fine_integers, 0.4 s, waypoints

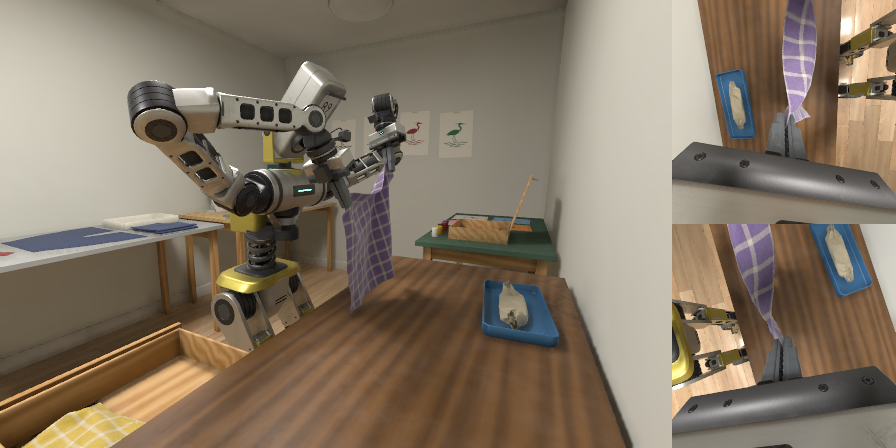R 312 -131 1118, 23 43 -87, 97 -11 20, 2. L 333 137 1199, 23 -25 -94, -91 30 -30, 2. Base. Camera 666 -860 1203, -46 87 -17, 89 46 0
31232,-13068,111835,-21152,-19755,-7079,195,33273,13667,119858,-17629,24944,-5211,196,0,0,0

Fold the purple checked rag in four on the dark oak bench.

29784,-14432,114422,-21896,-21374,-5141,0,30644,14231,117358,-20142,23269,-4324,0,-49,10,-3
